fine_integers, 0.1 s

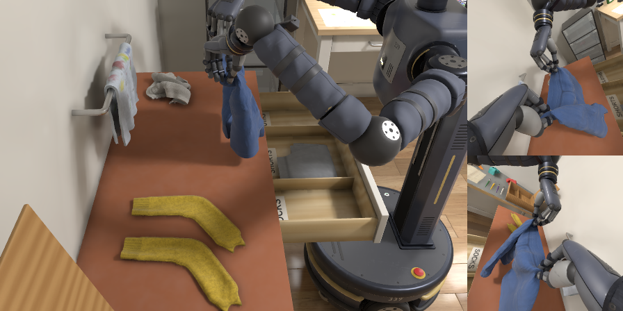R 572 38 1037, 9 15 -99, 46 87 17, 1, tips 15 37 125, 22 52 126, 6 52 126, -12 47 121, -28 49 109. L 573 201 1040, 8 -15 -99, -45 88 -17, 0, tips 15 -35 124, 22 -49 125, 3 -47 126, -13 -47 122, -28 -49 110. Base. Camera 573 1121 1550, -1 -77 -63, -100 1 0
57192,3790,103668,7476,29921,2552,55,1519,3652,12542,2155,5172,12609,585,5241,12633,-1228,4724,12143,-2799,4876,10905,57309,20139,104017,-7225,29974,-2535,0,1496,-3521,12358,2197,-4859,12510,346,-4724,12558,-1280,-4672,12172,-2805,-4879,10966,0,0,0

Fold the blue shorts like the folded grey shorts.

54400,3239,104051,7511,29938,2550,0,2068,8211,9938,1812,2572,11308,482,3861,11862,-1221,4721,12121,-2786,4911,10903,54607,19773,104399,-7363,30055,-2631,0,2059,-7458,10249,1738,-2521,11196,574,-3586,11880,-1279,-4740,12170,-2795,-4876,10966,0,0,-3
